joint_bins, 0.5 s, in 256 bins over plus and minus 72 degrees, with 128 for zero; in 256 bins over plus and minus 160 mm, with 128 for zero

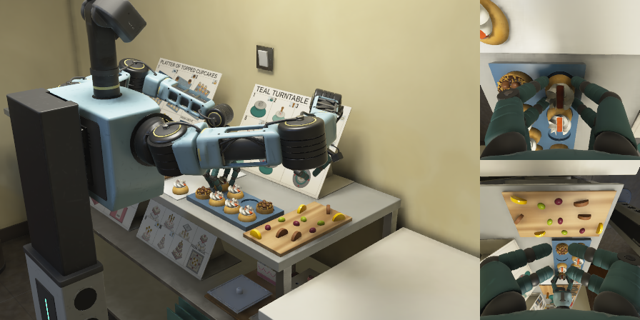R joints 107 61 -106 101 111 -78 -144, 480 -238 165, 0 28 -96, -100 -1 0, 18, tips 19 -17 109, 19 17 109, -19 17 109, -19 -17 109. L joints 95 30 -112 97 -88 70 66, 469 101 37, 0 0 -100, 100 1 0, 31, tips 19 23 131, 19 -24 131, -19 -23 131, -19 23 130. Torso joints 711. Base. Camera -552 -1180 774, 60 70 -37, 76 -65 -1

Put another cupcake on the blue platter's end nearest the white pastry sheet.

128 128 128 128 128 128 128 43 128 128 128 128 128 128 128 128 128 128 128 128 129 127 125 127 129 126 128 62 128 128 128 128 128 128 128 128 128 128 128 128 127 128 128 128
